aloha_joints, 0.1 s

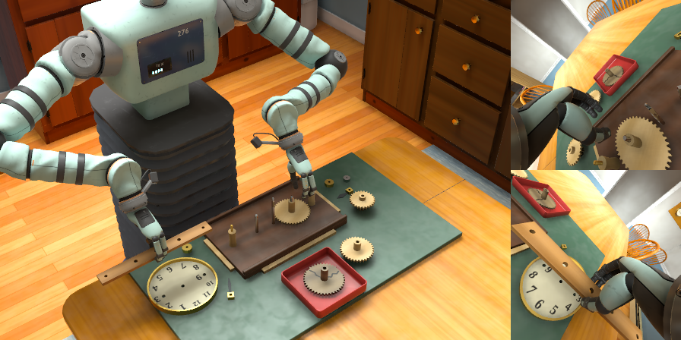R joints 43 76 -65 128 47 -72 100, 412 -266 136, 0 0 -100, 100 0 0, 27, tips 13 19 104, 18 59 105, 4 59 105. L joints 40 45 -55 120 48 -100 102, 443 136 131, 4 0 -100, -100 0 -4, 29, tips 12 -19 104, 20 -60 105, 5 -60 105. Torso joints 287. Base. Camera 1453 -682 1264, -64 43 -63, 58 81 -3
[0.703, 0.788, -0.966, 2.097, 0.845, -1.748, 1.789, 0.36, 0.012, -0.019, 0.104, 0.020, -0.060, 0.105, 0.005, -0.060, 0.105, 0.745, 1.331, -1.139, 2.243, 0.814, -1.261, 1.744, 0.33, 0.013, 0.019, 0.104, 0.018, 0.059, 0.105, 0.004, 0.059, 0.105, 0.287, 0.000, 0.000, 0.000]

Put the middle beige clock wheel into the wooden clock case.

[0.764, 0.779, -0.948, 1.926, 0.857, -1.600, 1.653, 0.36, 0.013, -0.019, 0.104, 0.020, -0.060, 0.105, 0.005, -0.060, 0.105, 0.746, 1.333, -1.138, 2.246, 0.816, -1.262, 1.745, 0.15, 0.014, 0.038, 0.099, 0.017, 0.047, 0.102, 0.004, 0.054, 0.103, 0.286, 0.000, 0.000, 0.000]
